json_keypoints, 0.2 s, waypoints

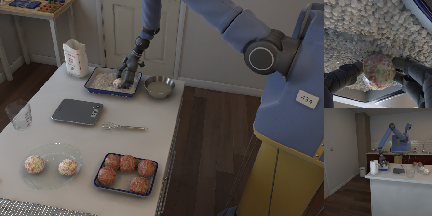R 21 -971 942, 43 -26 -87, 50 87 -1, 46, tips 0 -35 176, 15 33 178, -15 34 178. Base. Camera 1088 -60 1890, -67 -40 -62, -55 83 6
{"arm": {"points": [-30.3, -940.7, 1045.8, 4.7, -1000.1, 942.2, 37.9, -942.8, 941.7], "thumb": [0.0, -35.2, 176.3], "index": [15.2, 32.8, 177.9], "middle": [-15.2, 34.2, 178.2]}, "base": [0.0, 0.0, 0.000]}

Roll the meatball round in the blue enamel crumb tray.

{"arm": {"points": [-50.5, -917.5, 1026.2, 4.4, -985.8, 940.3, 33.0, -942.9, 939.9], "thumb": [0.0, -30.7, 175.2], "index": [15.2, 30.8, 177.4], "middle": [-15.2, 30.8, 177.6]}, "base": [0.0, 0.1, 0.000]}
